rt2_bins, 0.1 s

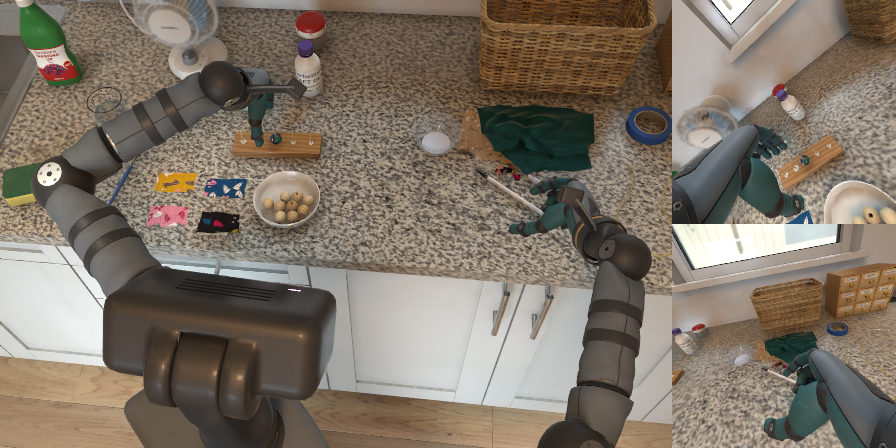R 597 84 113, -25 66 -71, 93 36 0, 44, tips 15 6 124, 15 87 126, 6 43 74, -10 41 66, -21 39 60. L 383 495 122, 0 0 -100, -68 -73 0, 68, tips 15 -5 124, 21 -88 126, 4 -88 125, -13 -89 122, -27 -90 109. Camera 31 -244 1015, 30 46 -84, 79 -61 -6

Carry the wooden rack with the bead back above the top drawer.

0 128 128 128 128 128 128 138 128 128 128 128 128 128 128 128 128 128 128 128 128 128 128 125 125 130 128 128 128 73 128 128 128 128 128 128 128 128 128 128 128 128 128 128 128
